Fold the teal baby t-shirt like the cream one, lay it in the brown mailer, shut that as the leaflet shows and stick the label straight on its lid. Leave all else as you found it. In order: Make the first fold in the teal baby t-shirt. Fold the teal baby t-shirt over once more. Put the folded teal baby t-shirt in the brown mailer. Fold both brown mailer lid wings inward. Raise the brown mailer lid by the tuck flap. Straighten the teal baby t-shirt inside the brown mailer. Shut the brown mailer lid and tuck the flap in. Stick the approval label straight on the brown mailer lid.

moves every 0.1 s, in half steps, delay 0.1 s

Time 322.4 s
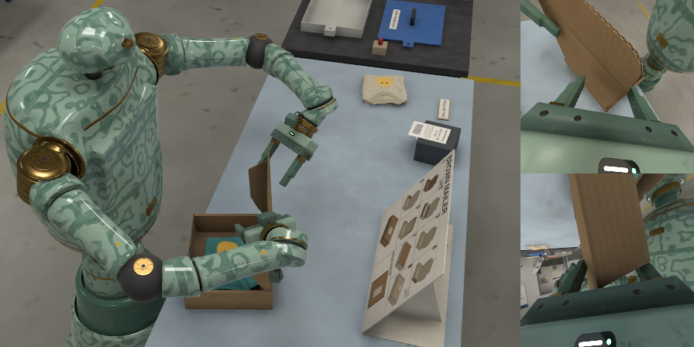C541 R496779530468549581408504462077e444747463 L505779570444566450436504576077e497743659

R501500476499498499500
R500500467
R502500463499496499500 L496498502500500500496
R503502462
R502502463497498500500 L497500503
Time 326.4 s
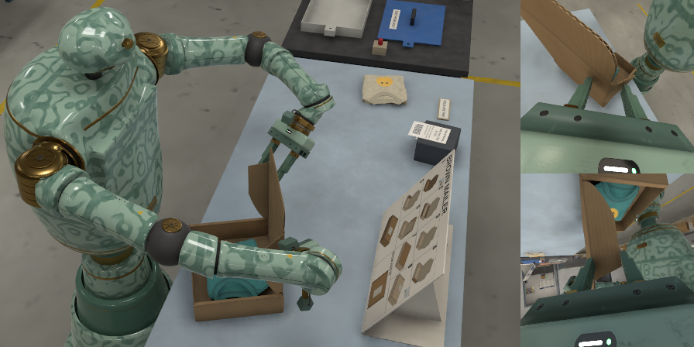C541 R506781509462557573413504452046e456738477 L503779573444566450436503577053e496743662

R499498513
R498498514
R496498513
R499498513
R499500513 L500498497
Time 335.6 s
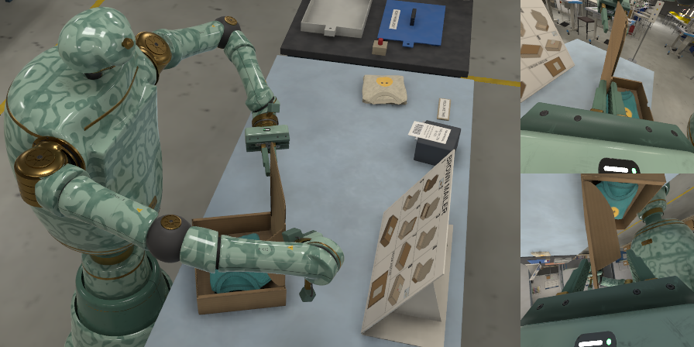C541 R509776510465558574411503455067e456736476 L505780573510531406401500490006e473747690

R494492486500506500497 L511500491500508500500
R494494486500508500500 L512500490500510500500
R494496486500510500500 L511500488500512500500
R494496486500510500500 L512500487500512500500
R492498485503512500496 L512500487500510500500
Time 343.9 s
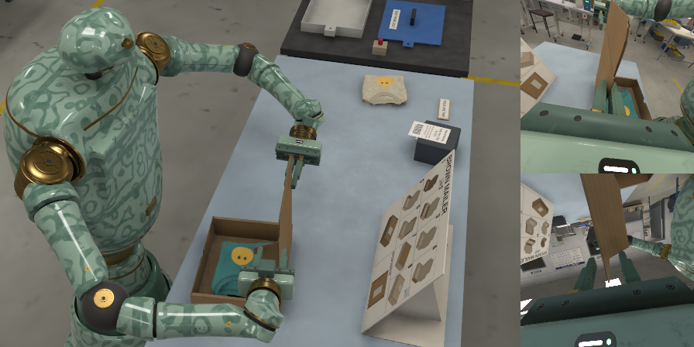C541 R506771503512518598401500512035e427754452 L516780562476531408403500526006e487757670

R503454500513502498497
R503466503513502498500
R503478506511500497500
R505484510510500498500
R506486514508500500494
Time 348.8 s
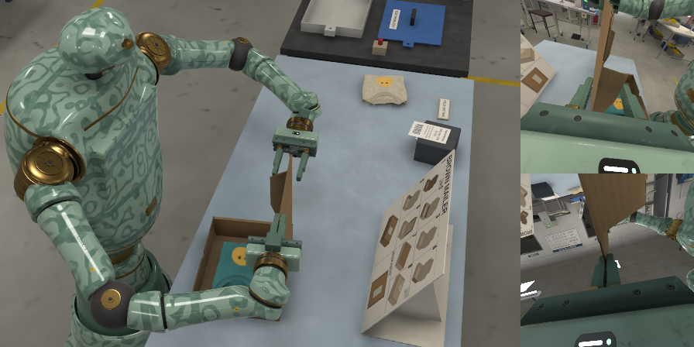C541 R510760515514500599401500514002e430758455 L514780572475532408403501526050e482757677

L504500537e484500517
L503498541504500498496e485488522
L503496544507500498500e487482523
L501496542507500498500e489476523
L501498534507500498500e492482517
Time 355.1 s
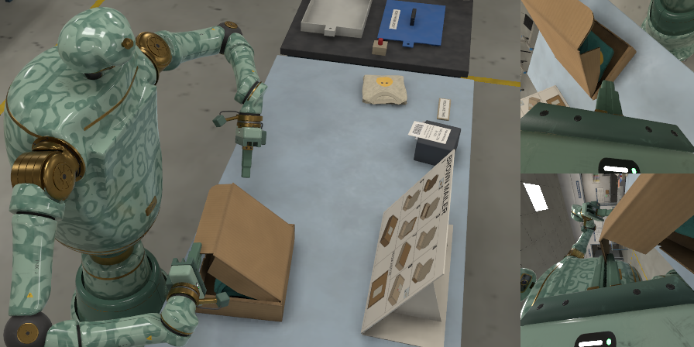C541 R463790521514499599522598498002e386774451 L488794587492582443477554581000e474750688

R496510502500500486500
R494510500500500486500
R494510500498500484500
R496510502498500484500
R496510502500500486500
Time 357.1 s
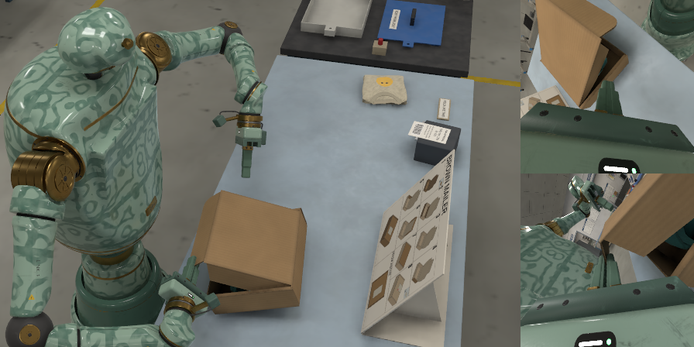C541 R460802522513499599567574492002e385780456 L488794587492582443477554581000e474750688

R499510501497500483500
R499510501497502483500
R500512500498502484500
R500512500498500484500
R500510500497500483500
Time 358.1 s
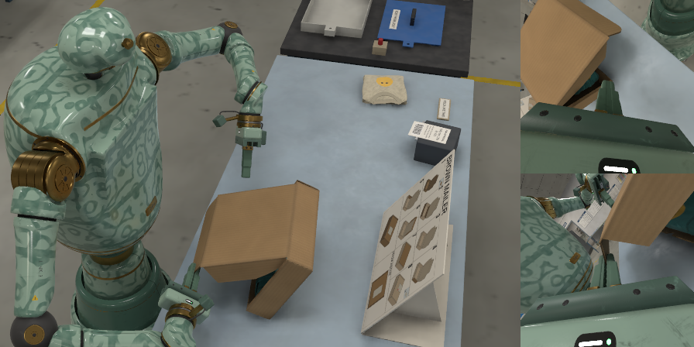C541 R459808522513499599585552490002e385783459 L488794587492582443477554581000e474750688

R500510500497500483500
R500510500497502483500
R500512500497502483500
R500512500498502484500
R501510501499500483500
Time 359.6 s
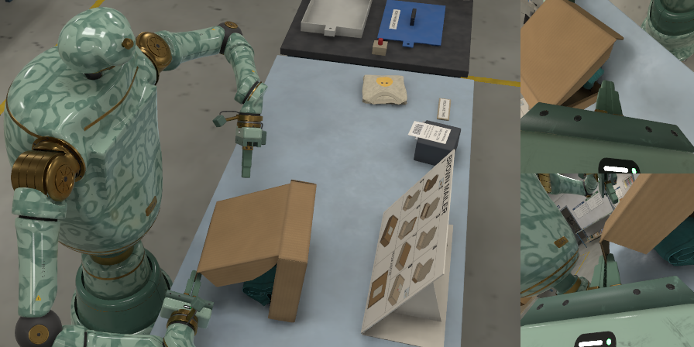C541 R460814522513500599596527487002e386786461 L488794587492582443477554581000e474750688

hold
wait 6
R503498500
R506498500
R511498500
R516496498
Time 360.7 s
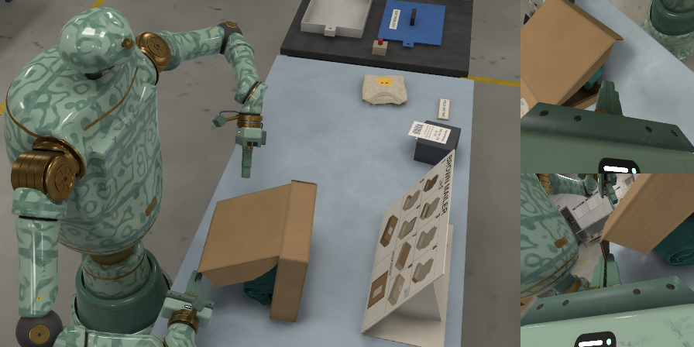C541 R461813522513500599596527488002e387786461 L488794587492582443477554581000e474750688

R520496497
R523496496
R525496496
R527496498
R528496496
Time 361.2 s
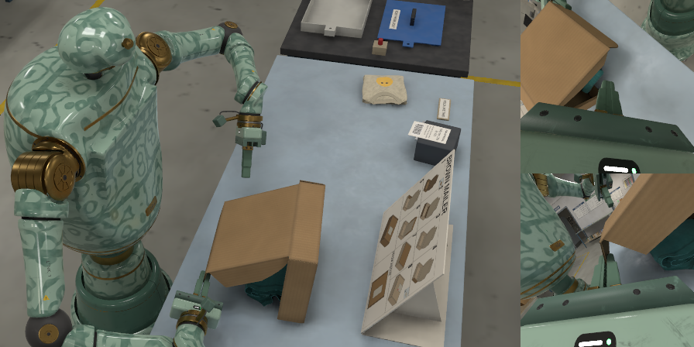C541 R467813521513500599596527488002e393787462 L488794587492582443477554581000e474750688

R530496498
R530496498
R528496496
R525496496
R525496496
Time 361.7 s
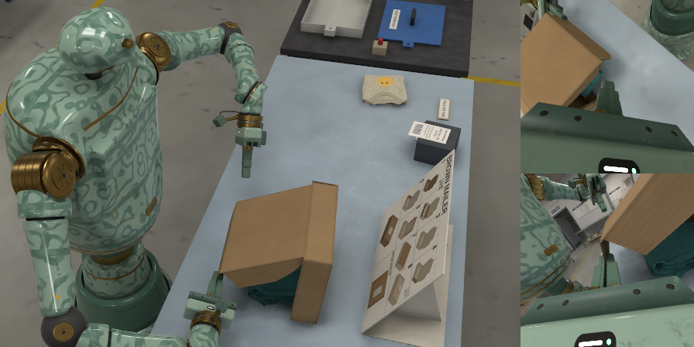C541 R475812520513500599596527488002e400787464 L488794587492582443477554581000e474750688

R521496498501500499500
R517496499
R513498498
R507498498
hold
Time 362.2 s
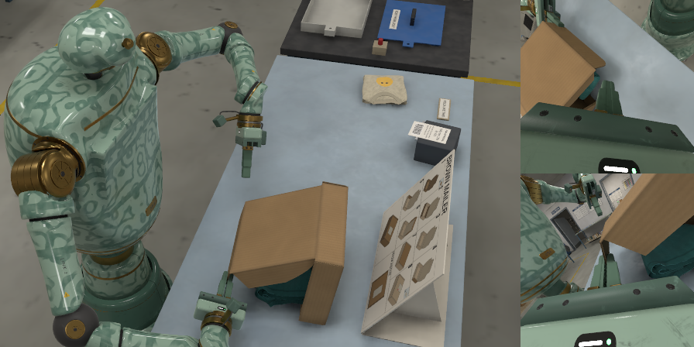C541 R480812519512500599596527488002e405787465 L488794587492582443477554581000e474750688

R500498500
hold
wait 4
R501498501
R504498501
R510498501
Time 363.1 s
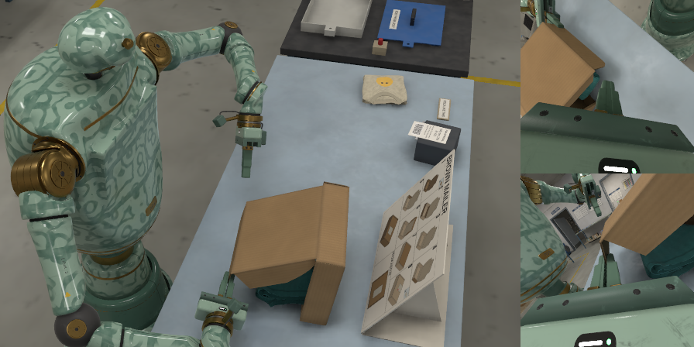C541 R480812519513500599596527488002e405787465 L488794587492582443477554581000e474750688

R514498502501502499500
R519498504500504497500
R521498504500504497500
R523498502501504499500
R524498503501504499500
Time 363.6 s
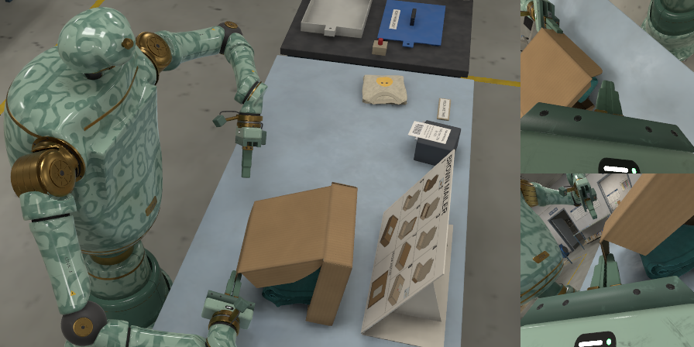C541 R485812520515500599595527486002e409787467 L488794587492582443477554581000e474750688

R526498505
R524498503500504497500
R523498505
R521498504501504499500
R519498504
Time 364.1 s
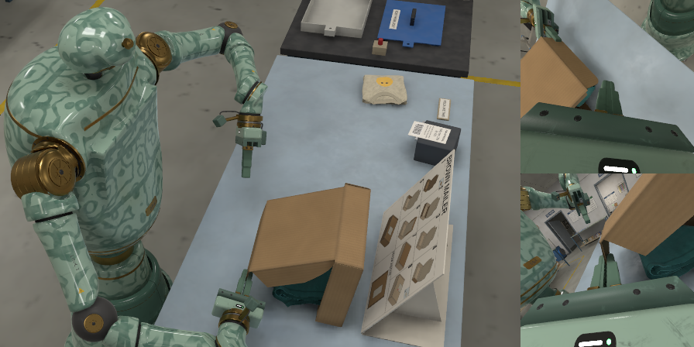C541 R492812521518500598595526483002e414788470 L488794587492582443477554581000e474750688

R517498502
R511498502500502497500
R507498501
hold
hold
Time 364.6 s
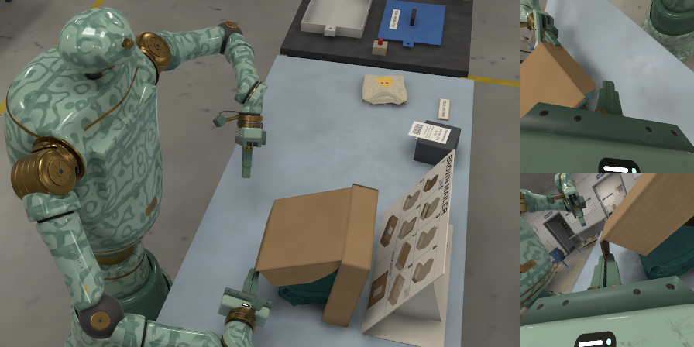C541 R495812521519499598595526482002e416787471 L488794587492582443477554581000e474750688

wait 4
R499496501
R499492501
R500486500
R500482500
R501476499
R501474499
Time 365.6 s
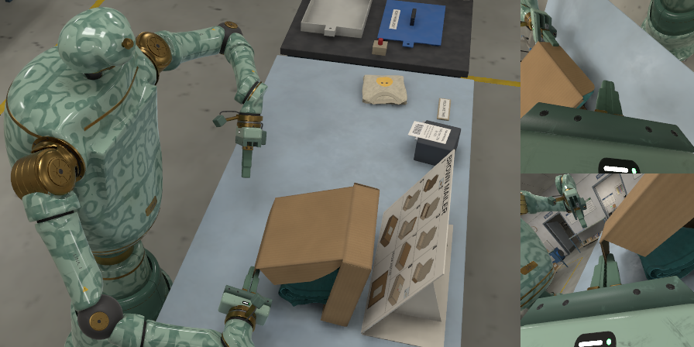C541 R495809521519500598595526482002e415787470 L488794587492582443477554581000e474750688

R501472499
R500472500
R500472500
R500474500
R500476500
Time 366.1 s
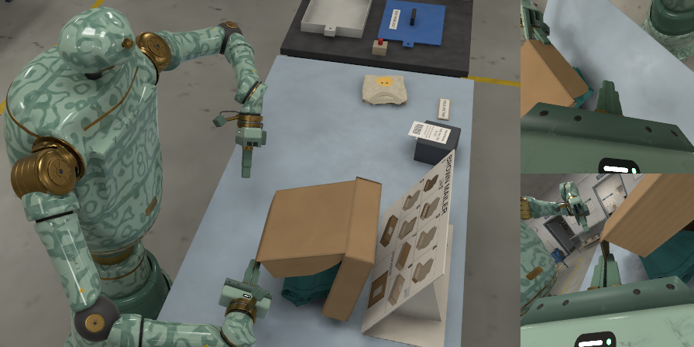C541 R496802521519500598595526482002e414786468 L488794587492582443477554581000e474750688

R500478500
R500484500
R500490500
R500494500
hold
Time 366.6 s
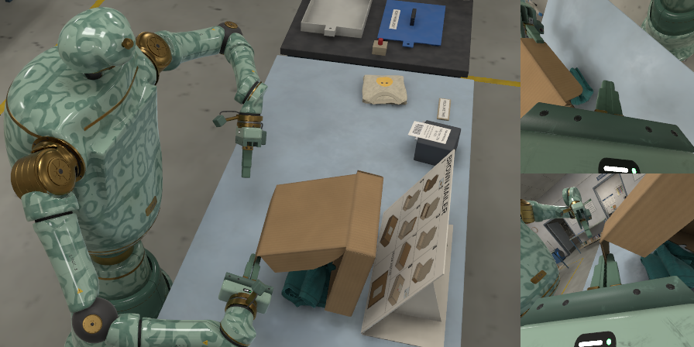C541 R496798521519499598595526482002e414785467 L488794587492582443477554581000e474750688

hold
hold
hold
hold
hold
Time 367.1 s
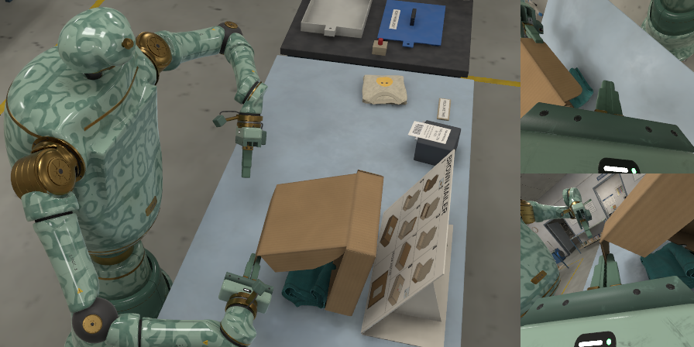C541 R496798521519499598595526482002e414785467 L488794587492582443477554581000e474750688

hold
hold
hold
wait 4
R499496501 L500500500500502500510
R499490501501500501500 L500500503500502500506
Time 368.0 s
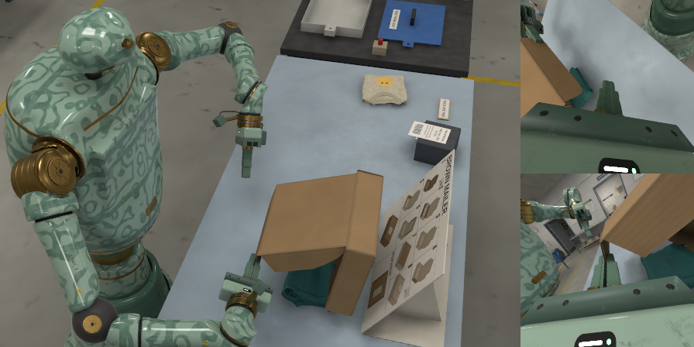C541 R496798521519499598595526482002e414785467 L488794587492582443477554581000e474750688

R497482500502500504500 L502498507501502499507
R493470499502502510500 L505496513503504497500
R489458500503502514500 L508496515504506498505
R487448499506500517500 L511498521504508498500
R489442500506500520500 L515496525506508497500
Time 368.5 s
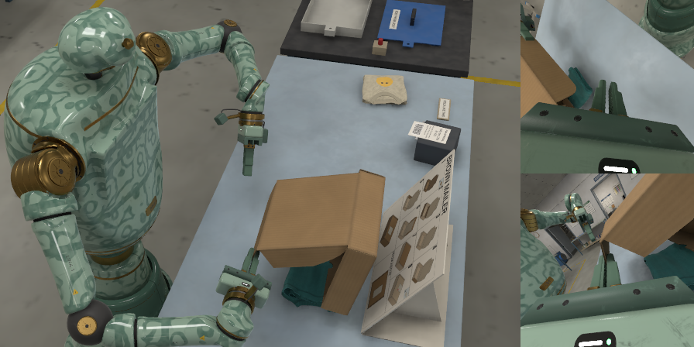C541 R494791521520500598591536481002e411783463 L489794590491583445481552583007e474748689

R489438500506500522500 L515496528507510496500
R486438500506500525500 L515496528507512496505
R484440499506500525500 L516496529508512497500
R487444499508500524500 L519496529508512497500
R490448499508500524500 L519496529507512496500
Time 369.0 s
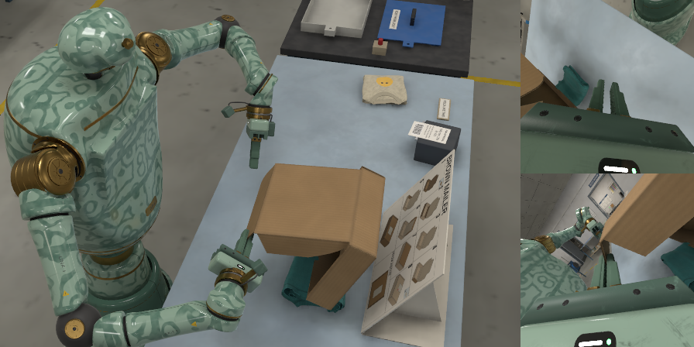C541 R491775521521500598580557483002e408779458 L494793597489587452491548588012e473745690

R490450499506500525500 L518496525507512496505
R489450498508500527500 L518496522507510498500
R489454498508502529500 L516498518507510498500
R489456498509502531500 L515500514506508497500
R489456498508500532500 L513498509504508496505
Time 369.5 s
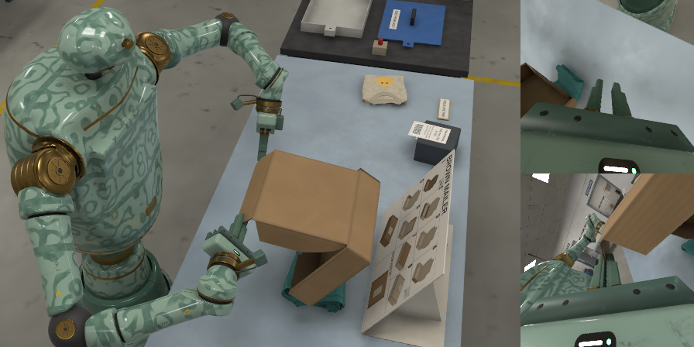C541 R489763521522500597561578486002e406774453 L499792603486590458501542591017e474744690

R491458497508500532500 L511498505506506497500
R493460499508500529500 L513500501506506497500
R493462496508502529500 L517504499506506497500
R493464496508502529500 L518504498504506496504
R493466496508500529500 L518504498504504496500
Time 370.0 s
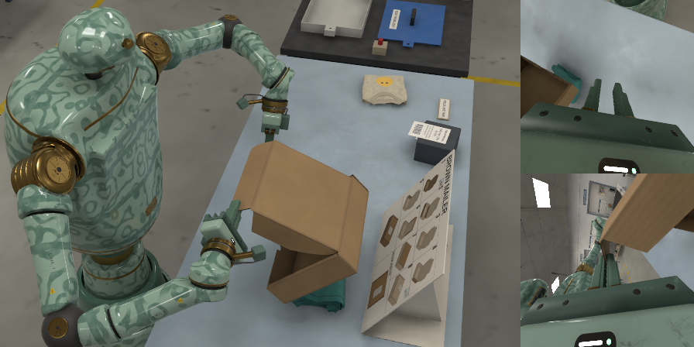C541 R487752520524500597535593491002e405768449 L503793604486592463508538592026e477745687

R494466497509500531500 L521504498504504496500
R496470496509502531500 L523504496504504496500
R496472496508502529500 L523504496504504496504
R496476496508500529500 L524506495506504497500
R498478496508500529500 L524506495506506497500
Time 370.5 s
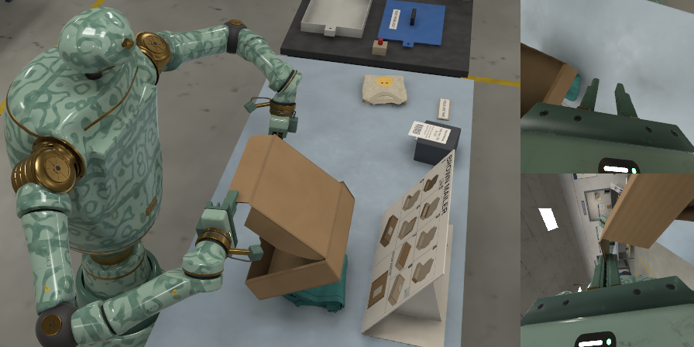C541 R486744519524500597506600498002e405763446 L509794603488594467513534593030e481747683

R500484494509502528500 L525506494504506496500
R498486496509502528500 L527506495504504496504
R498486496509500531500 L524506495503504497500
R500486494509500531500 L524506495503504497500
R503490494509502531500 L524508495503504497500
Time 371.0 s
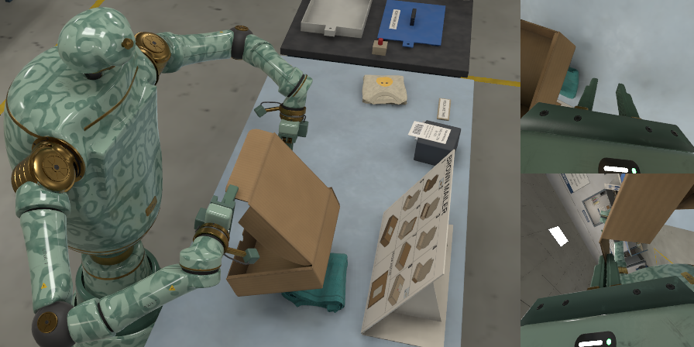C541 R486741517525500597477597506002e405760445 L516796602489595471518530593034e484749678

R504492493508502529500 L522508494504502496504
R504494493508500529500 L521506495503502497500
R503494494509500531500 L518504495503502497500
R504496496509502531500 L517504497503502497500
R504500496509502531500 L514504497503502497504
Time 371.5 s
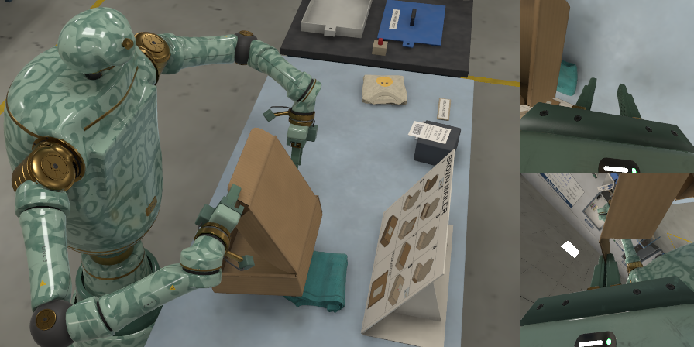C541 R487739515526500597450585514002e405757444 L522798600491596474521527594038e487750674

R503502494509500531500 L511504497501502499500
R503502494509500531500 L510502498501502499500
R505502494509502531500 L507502498
R505504494508502529500 L504500498
R504504496509500528500
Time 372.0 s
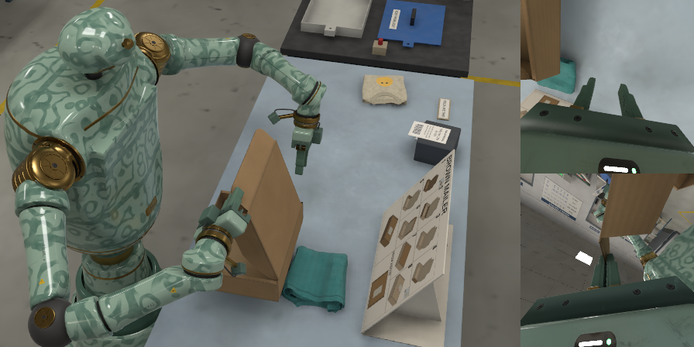C541 R488740514528500596428566521002e405755443 L525799599492597476523526594042e489751672

R503504497508500527500 L500500500500500500503
R501508499508500527500
R503510497508500527500
R503512497508500527500
R504514498509500525500
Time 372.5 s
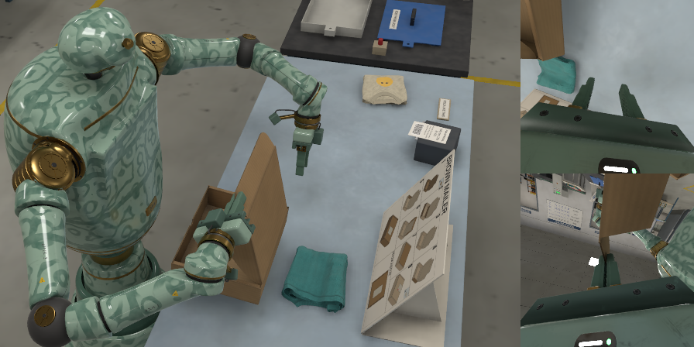C541 R489742513528500596414544525002e405754443 L525799599492597476523526594045e489751672

R504514498508500524500
R501516499508500524500
R501514499506500520500
R501512499506500517500
R501510499505500513500
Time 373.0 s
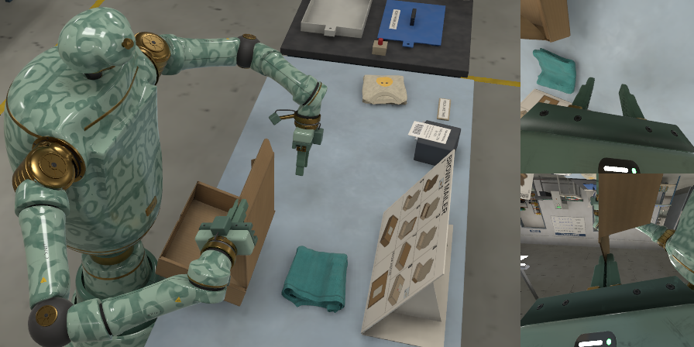C541 R490747512528500596407523527002e405755443 L525799599492597476523526594045e489751672

R500506500503500508500
R499502501502500504500
hold
hold
R497500500501500499500 L493496499500504500496
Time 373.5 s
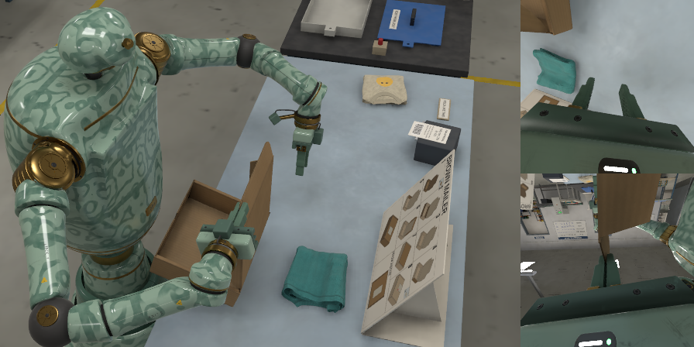C541 R491748512528500596405518527002e405755443 L525799599492597476523526594045e489751672

R496502502500500497500 L486494498500508497493
R493504502498500493500 L476494497500514494493
R490506502497500489500 L466492495500520494500
R489510500497500486500 L457490493501524493500
R489512500498500484500 L452488490501526493500
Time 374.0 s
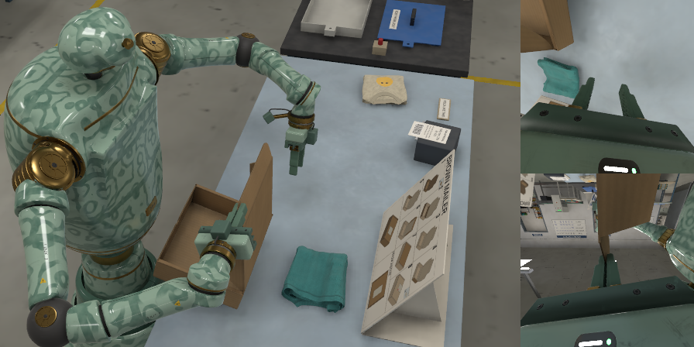C541 R489750512528501596407524527002e403756443 L519798598492597477535524590045e487750673

R487512502498498484500 L447490489501528493493
R486512503497498483500 L447490489501530493500
R486514503495500485500 L449492487501528493492
R489514503498500487500 L450496483501526493500
R492514500498500490500 L450502480501524493496
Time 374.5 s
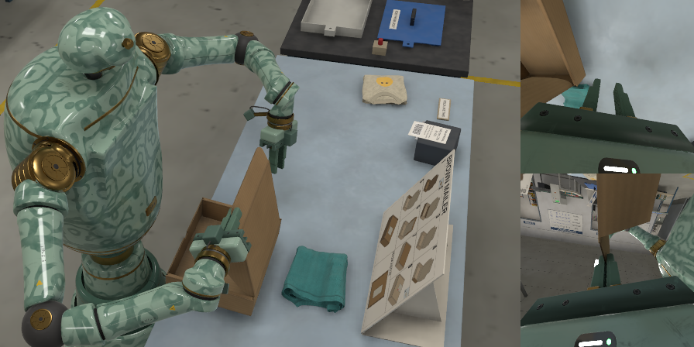C541 R486753513528500596411539525002e400758443 L506795595494598480559520579025e487750674

R494512500498500493500 L447510478503524494492
R496512502500500494500 L444518472501524496500
R496512502500500494500 L440524468501524496496
R497512500 L437530465503524494500
R497514500500500497500 L438534464504526496496
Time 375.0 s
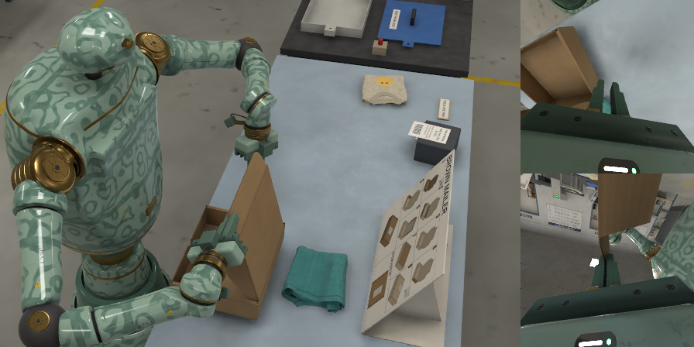C541 R485757513527500596414545524002e399759443 L491800588495598482576515564013e489755668

R499514501 L441536464503524497500
R499512501 L444534464501522496500e503542453
R499510501 L450532469501518496500
R497508500500500497500 L457528473501514496497
R497506500 L470520483500510497500
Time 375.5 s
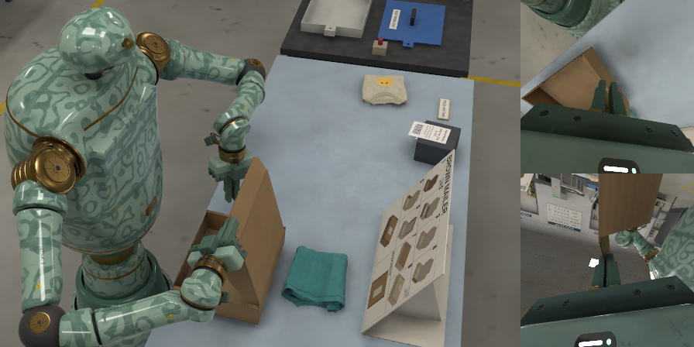C541 R484761513527500596414546524002e399760444 L477809579496599486587510548000e490765656

R499504501 L480512489501508499500
L490506493500504500500
hold
hold
hold
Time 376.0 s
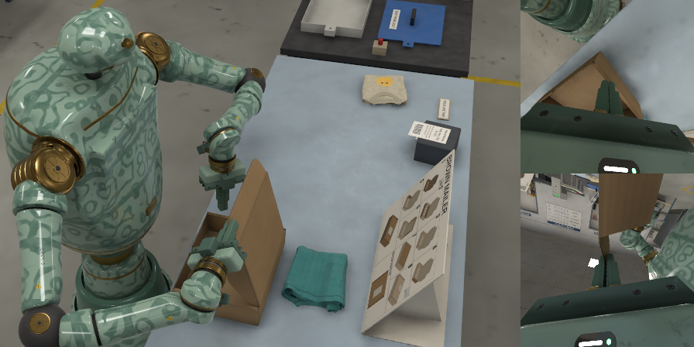C541 R484762513527500596415547524002e399761444 L473812576496599486590509543000e490767654

L501502501
L506506500500498500500
L508512497500496500500
L511516497501496501500
L513518495501496501500
L513518495500496500500
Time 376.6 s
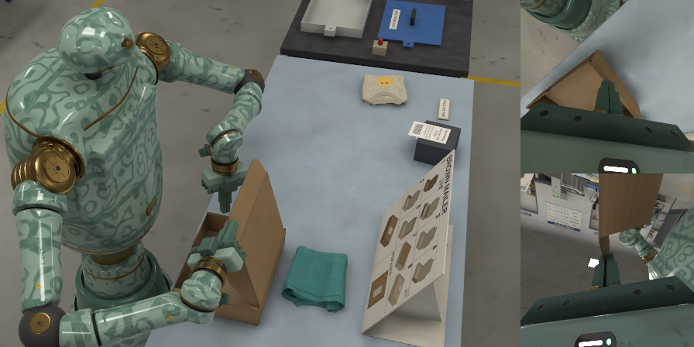C541 R484762513527500596415547524002e399761444 L475815576496599487588510546000e490768653

L510514495500496500500
L507508498
L504504498
hold
hold
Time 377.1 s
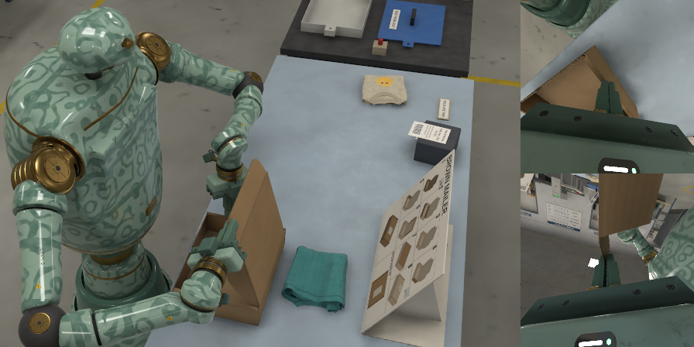C541 R484762513527500596415547524002e399761444 L478818575496599487587510548000e489769653

hold
L499500501
L497504500
L497508500
L500510500500498500500
L500510500
L497510500
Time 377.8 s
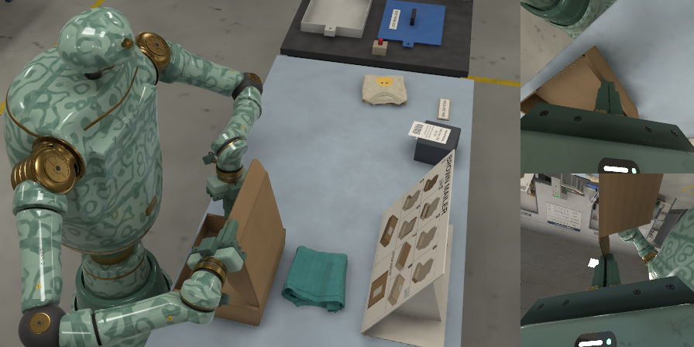C541 R484762513527500596415547524002e399761444 L477820575496599487587510549000e488770653

L497510500
L500510500
L500512500
R500498500 L499498501
hold
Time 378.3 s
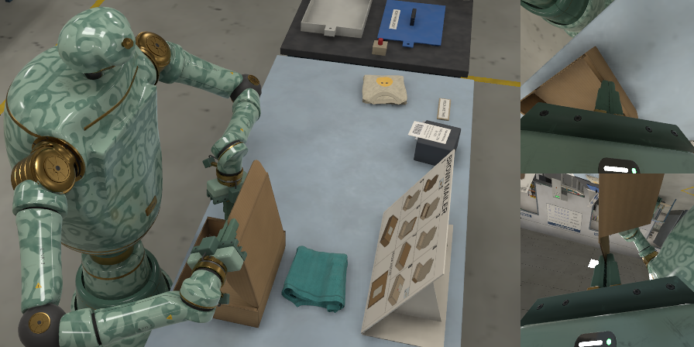C541 R484762513528501596415547524002e399761444 L477822574496599486587510548000e487771653

R499500501500500500500
hold
hold
R499498499
R500498500
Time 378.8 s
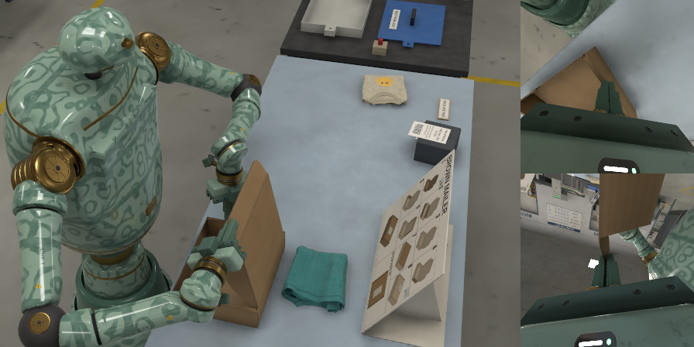C541 R484762514527501596415547524002e399761444 L477821575496599487587510548000e488771653

R500498503 L500498503499500499500 B500499500
R499498507 L499498507 B501498500
R496498510 L498500511 B502496500
R498500514 L498500514 B503494500
R498500517 L498500517 B504492500
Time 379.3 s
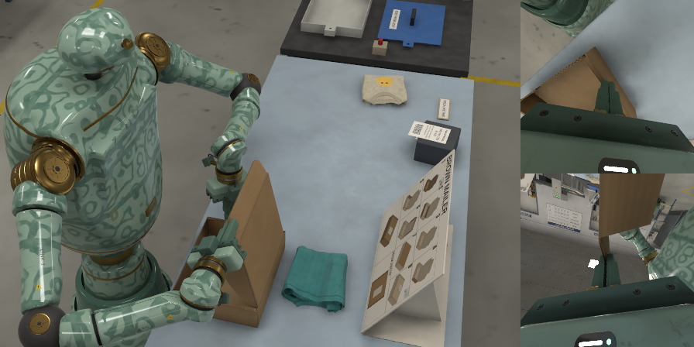C541 R484762514528501596415547524002e399761443 L477821575497599486587510548000e487771654

R496498519 L498500520 B504491500
R495498523 L498500523 B505490500
R497498527 L497500527 B505489500
R497498530 L497500527 B506488500
R497500530 L497498530 B506487500
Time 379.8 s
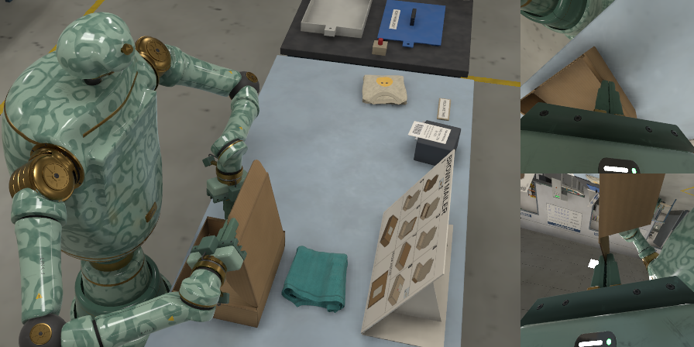C541 R484762514528501596415547524002e401762437 L477821575497599486587510548000e486769654

R495500531 L497498533 B507486500
R494498533 L495500534 B507485500
R494498533 L495500534 B507485500
R495498534 L495500534 B507485500
R495498534 L495500534 B507485500
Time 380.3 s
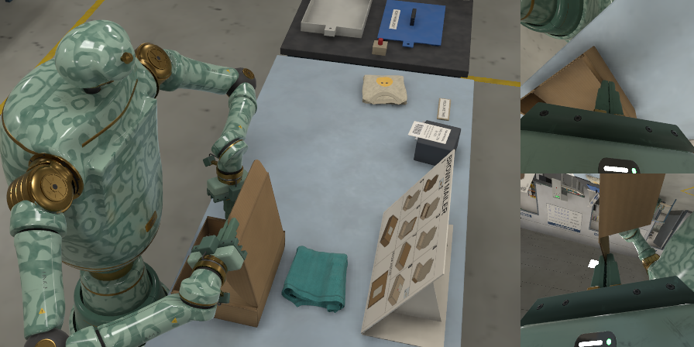C541 R484762514528501596415547524002e404764430 L477821576497599486587510548000e483766655

R495498534 L495500534 B507486500
R495498534 L497500533 B507486500
R497498533 L497500533 B506486500
R495498528 L497500530 B506487500
R495498526 L495498528 B506488500
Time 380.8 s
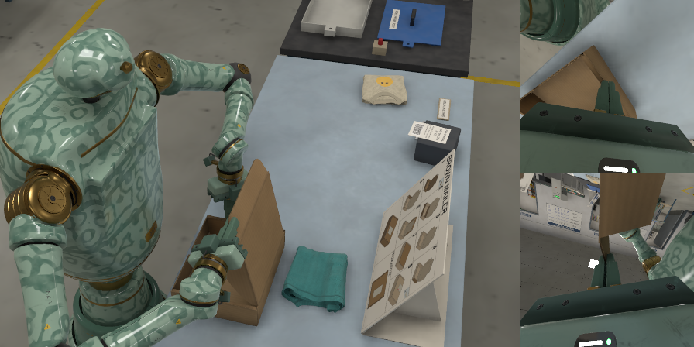C541 R485762515527501596415547524002e408766423 L477821576496599486587510548000e479762655

R498498526 L497498527 B505489500
R497500524 L498500523 B505490500
R495500520 L496500519 B504491500
R496498516 L498500517 B503493500
R499498513 L498500514 B503494500
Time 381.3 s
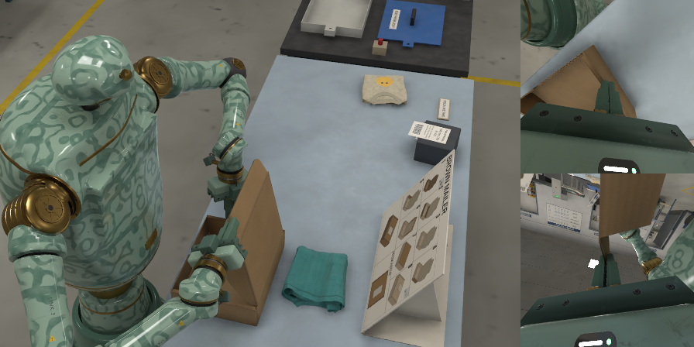C541 R485762515528501596415547524002e411767419 L477821576496599486587510548000e476758655

R498498511 L498500511 B502496500
hold
hold
hold
hold
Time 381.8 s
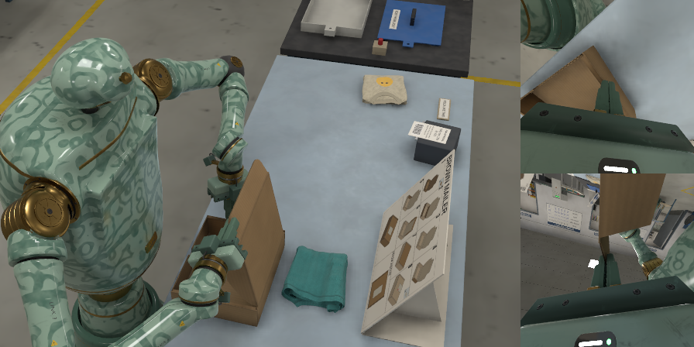C541 R484762515527501596415547524002e412767418 L477821576496599486587510548000e476757655

R500498500
hold
hold
R507498498502500504500
R517496494505500510500 L500502500
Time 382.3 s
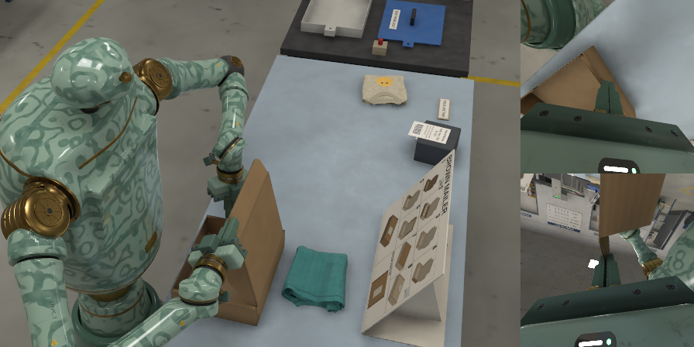C541 R485762515527501596414546524002e413767418 L477821576496599486587510548000e476757655

R531496491508500518500
R542494487509500525500
R552494486509500531500
R559496484511500535500 L500502500
R560498483511502535500
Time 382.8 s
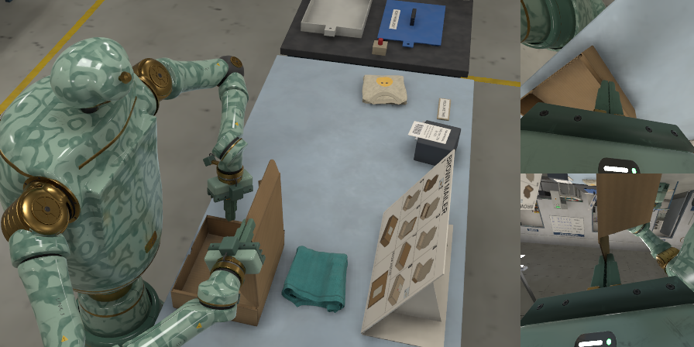C541 R497760512527500596406523526002e421765420 L477821576496599486587510548000e476757655

R557500483511502535500 L500500500
R555502483511502532500
R555506483509500531500
R556510484509500531500
R556514484509502531500
